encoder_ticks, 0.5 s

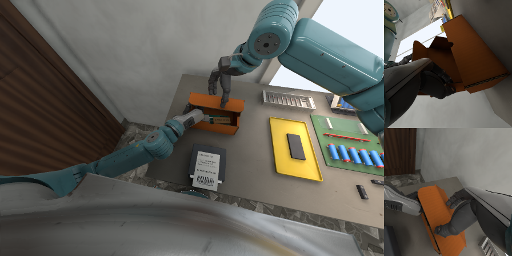R joints 90 23 -73 105 70 -85 52, 470 -8 983, -26 0 -97, 84 49 -22, 63, tips 15 8 125, 21 86 125, 4 85 125. L joints 16 30 -50 127 -39 -41 -9, 487 80 909, 94 21 -25, -27 93 -24, 1, tips 16 -37 124, 21 -52 125, 5 -54 125. Torso joints 265. Base. Camera 151 14 1303, 50 10 -86, 20 -98 0
3067,2308,1221,3240,2849,1087,2634,63,15,8,125,21,86,125,4,85,125,2231,2386,1482,3495,1599,1581,1940,1,16,-37,124,21,-52,125,5,-54,125,265,0,0,2048

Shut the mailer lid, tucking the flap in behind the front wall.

3066,2309,1220,3241,2849,1088,2632,63,15,8,125,21,85,125,4,86,125,2232,2386,1483,3494,1598,1582,1940,0,16,-37,124,21,-53,125,5,-53,125,265,0,0,2048
